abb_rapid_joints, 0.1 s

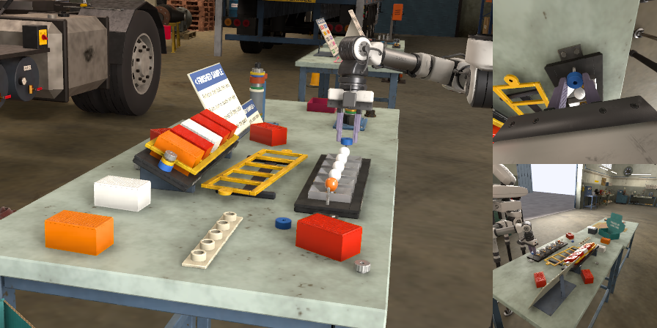R joints 90 85 -79 133 -79 94 135, 558 -106 71, 0 17 -98, -100 2 0, 29. Torso joints 623. Base. Camera 464 1582 427, 20 -95 -25, -98 -21 4
MoveAbsJ [89.8,85.1,-79.3,132.7,-78.9,94.3,134.8], vmax, fine, tool0;
g_MoveTo 29.1;
Set_torso [623.3];
Set_base [0.0,0.0,0.0];

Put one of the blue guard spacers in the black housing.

MoveAbsJ [90.0,84.3,-81.2,133.0,-80.8,93.4,134.5], vmax, fine, tool0;
g_MoveTo 25.2;
Set_base [0.1,0.3,0.0];
